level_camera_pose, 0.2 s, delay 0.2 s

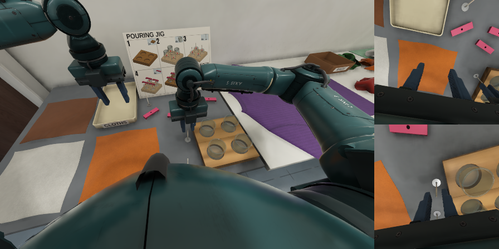R 3 366 275, 0 100 0, 98 0 20, 23. L -226 263 311, 0 100 0, 98 0 20, 51. Base. Head -12 52. Camera 450, 0 78 62, 100 0 0
R501591319500600500598500520023 L443566328500600500598500520051 B500500500 E500500

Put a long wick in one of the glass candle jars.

R501594319500600500598500520020 E501500
